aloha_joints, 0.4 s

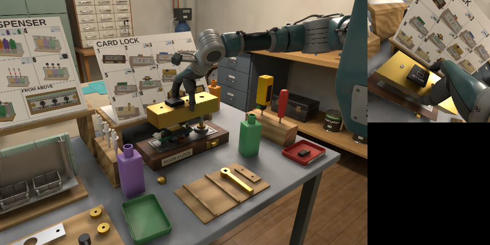R joints 79 18 -89 89 45 -73 74, 610 77 973, -1 4 -100, 100 8 -1, 72, tips 15 3 125, 24 90 125, 7 90 125, -10 43 56, -22 42 51. Torso joints 753. Camera -85 472 1288, 78 -44 -44, -50 -87 -1
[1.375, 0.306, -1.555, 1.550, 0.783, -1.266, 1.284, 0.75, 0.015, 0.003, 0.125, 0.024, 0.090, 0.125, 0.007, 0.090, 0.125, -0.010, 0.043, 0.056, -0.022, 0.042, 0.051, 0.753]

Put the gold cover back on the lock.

[1.356, 0.302, -1.563, 1.544, 0.759, -1.252, 1.295, 0.59, 0.017, 0.041, 0.120, 0.023, 0.070, 0.124, 0.006, 0.071, 0.122, -0.010, 0.043, 0.056, -0.022, 0.042, 0.051, 0.753]
